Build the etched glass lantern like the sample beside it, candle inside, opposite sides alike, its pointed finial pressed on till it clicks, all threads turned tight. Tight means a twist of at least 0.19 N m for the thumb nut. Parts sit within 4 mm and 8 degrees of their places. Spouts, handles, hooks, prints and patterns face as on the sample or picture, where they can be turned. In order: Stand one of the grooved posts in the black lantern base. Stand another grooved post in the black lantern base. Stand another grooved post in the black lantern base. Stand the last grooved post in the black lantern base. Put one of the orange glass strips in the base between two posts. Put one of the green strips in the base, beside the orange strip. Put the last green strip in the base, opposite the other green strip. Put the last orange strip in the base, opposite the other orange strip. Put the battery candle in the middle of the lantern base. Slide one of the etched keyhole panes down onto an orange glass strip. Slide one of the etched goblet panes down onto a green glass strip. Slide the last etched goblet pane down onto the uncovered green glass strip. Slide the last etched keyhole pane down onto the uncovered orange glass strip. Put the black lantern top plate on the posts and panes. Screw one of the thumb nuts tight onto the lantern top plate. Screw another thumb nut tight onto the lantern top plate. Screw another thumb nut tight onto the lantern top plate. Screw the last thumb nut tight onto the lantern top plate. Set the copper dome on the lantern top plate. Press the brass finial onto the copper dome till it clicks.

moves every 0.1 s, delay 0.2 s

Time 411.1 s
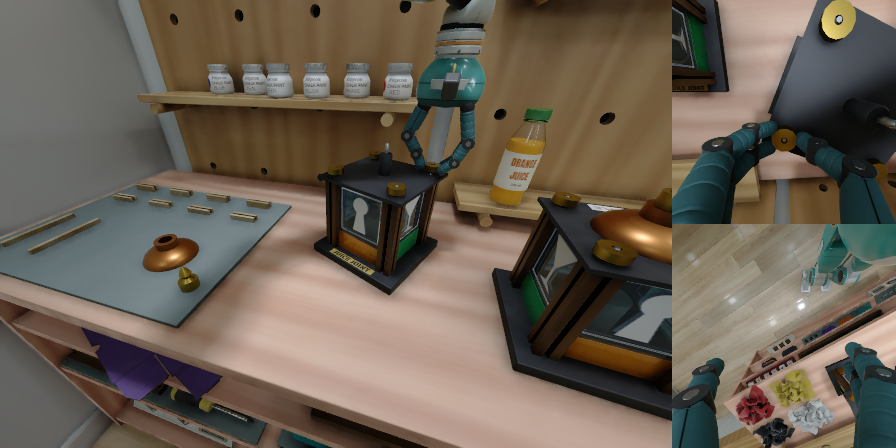C532 R586485199500600499430500571126t500425646i512574647m488574647e587440126 L541534354501600501418500558018t500521645i512485647m488485646e469471334 E545532

L500500500500556501500
L500500500500556501500
L501500500501556500500
L501499500501556500500
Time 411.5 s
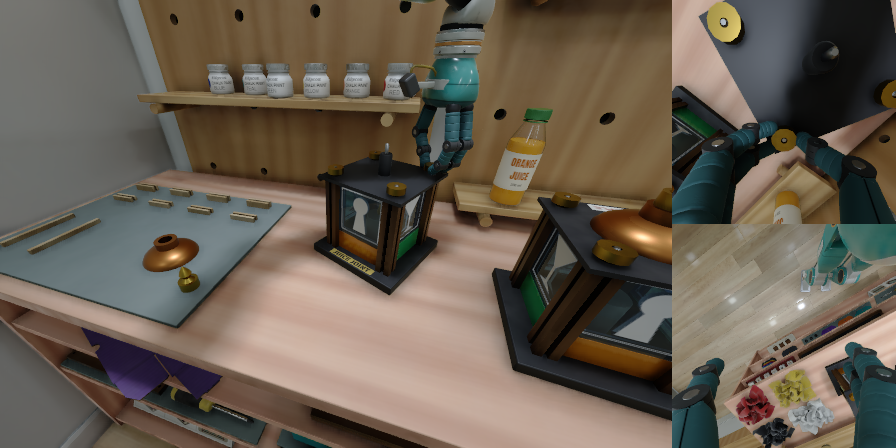C532 R586485199500600500430500571126t500425646i512574647m488574647e587440126 L541534354501600501487499599018t500520645i512485647m488485646e469471334 E545532

L500499500500556500500i500511496
L501500500500556500500i500510496
L501500500500556500500
L501499499501556500500i500511496
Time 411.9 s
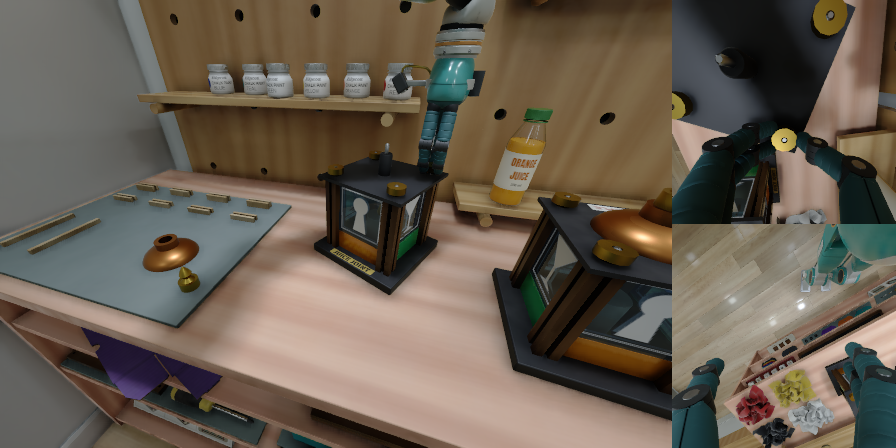C532 R586485199500600499430500571126t500425646i512574647m488574647e587440126 L541534354501600501564499577018t500520645i512485647m488485646e469471334 E545532

L500499499501556500500t500486495i500513495m500509497
L500499499500556500500t500485494i500514495m500510496
L500499499500556500500t500484494
L500499499501556500500m500510496
